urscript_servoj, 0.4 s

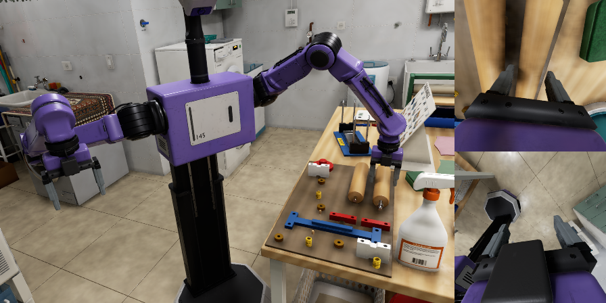R joints 115 118 96 132 -5 -164 91, 259 -460 270, 0 0 -100, 0 -100 0, 94. L joints 127 9 -32 97 45 -44 -101, 451 481 52, -1 0 -100, 84 54 0, 65. Torso joints 803. Base. Camera 1032 -463 661, -80 44 -42, 52 85 -9
servoj([2.0010, 2.0547, 1.6707, 2.3093, -0.0921, -2.8560, 1.5822]) # right
rq_move(0) # right
servoj([2.2214, 0.1520, -0.5615, 1.6958, 0.7914, -0.7663, -1.7614]) # left
rq_move(80) # left
set_torso([0.803])
set_base([0.000, 0.000, 0.0000])

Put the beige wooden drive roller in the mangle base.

servoj([2.0040, 2.0554, 1.6663, 2.3109, -0.0950, -2.8553, 1.5820]) # right
servoj([2.1739, 0.1751, -0.5387, 1.6774, 0.8004, -0.7218, -1.7892]) # left
set_torso([0.804])
set_base([0.000, 0.000, 0.0001])
